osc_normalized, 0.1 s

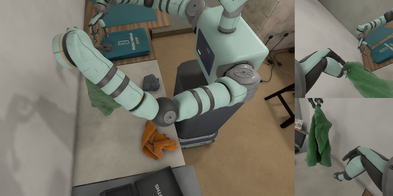R 568 -177 1152, -14 57 -81, 90 42 14, 29, tips 12 11 105, 13 68 106, 5 36 62. L 596 46 1292, 14 -40 -90, -31 85 -43, 0, tips 13 -32 103, 14 -45 104, 6 -38 53. Base. Camera 425 501 1648, -4 -51 -86, -98 17 -5

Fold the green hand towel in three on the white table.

[0.005, 0.024, 0.021, 0.020, 0.008, 0.014, 0.27, 0.000, 0.000, 0.000, 0.000, 0.000, 0.000, 0.000, 0.000, 0.000, -0.013, 0.000, -0.001, -0.001, 0.002, -0.028, 0.99, 0.000, 0.000, 0.000, 0.000, 0.000, 0.000, 0.000, 0.000, 0.000, 0.000, 0.000, 0.000]
